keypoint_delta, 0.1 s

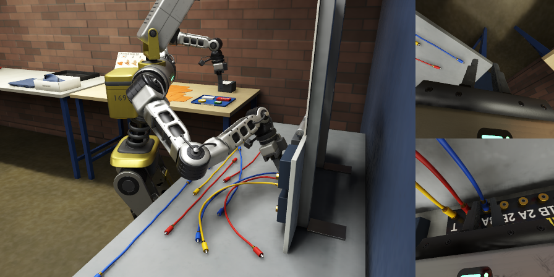R 251 505 956, 45 87 -20, 41 0 91, 21. L 64 364 1656, 14 99 0, 0 0 100, 28. Base. Camera 569, -1 37 93, 100 1 0

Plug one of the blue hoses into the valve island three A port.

R499499500496501494503501508 L500500500 B500500500
